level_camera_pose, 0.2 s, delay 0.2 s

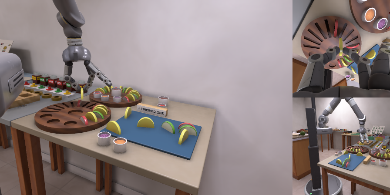R -271 212 788, 11 99 3, 95 -11 28, 6, tips 0 -16 176, 30 119 162, 0 13 178, -30 119 162. Base. Camera 333, 2 29 96, 100 -7 0
R432553447511599503595489528006t500500500i500500500m500500500r500500500 B500500500

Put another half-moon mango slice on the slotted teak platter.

R417561457509599505589490545000t500503499m500496499
